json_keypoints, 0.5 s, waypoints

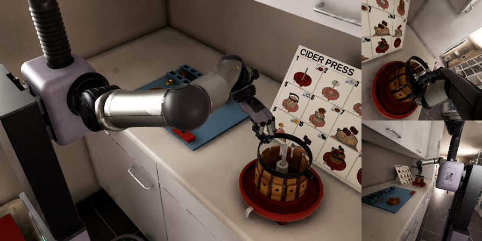R 392 -391 171, 0 -7 -100, -1 -100 7, 18, tips 13 23 104, 20 53 106, 6 54 105, -9 36 47. Base. Camera -233 -891 868, 46 63 -63, 78 -63 -7
{"arm": {"points": [391.9, -382.5, 290.4, 392.1, -372.0, 169.3, 391.6, -409.8, 172.0], "thumb": [13.1, 23.1, 104.0], "index": [20.3, 53.3, 105.7], "middle": [6.3, 53.8, 105.3], "ring": [-8.8, 35.7, 47.3]}, "base": [0.0, 0.0, 0.000]}

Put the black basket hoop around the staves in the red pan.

{"arm": {"points": [392.1, -381.9, 277.8, 392.3, -379.5, 157.3, 392.0, -402.3, 159.0], "thumb": [15.9, 45.0, 96.0], "index": [18.1, 40.1, 101.1], "middle": [5.1, 42.1, 99.6], "ring": [-8.8, 35.3, 48.0]}, "base": [0.1, -0.2, 0.000]}
